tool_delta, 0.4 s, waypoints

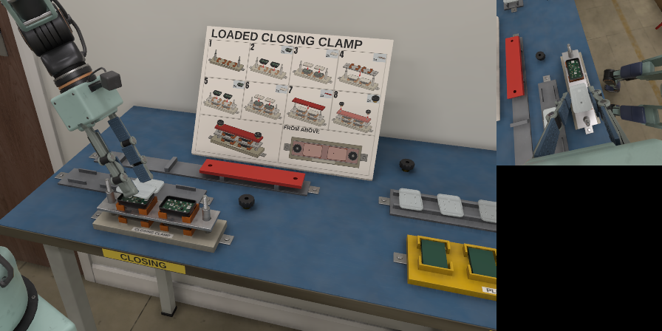R -206 445 653, 43 88 -21, -28 -10 -96, 42. Base. Camera 549, 0 54 84, 100 0 0

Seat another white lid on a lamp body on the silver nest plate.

R495498508500500500494 B500500500
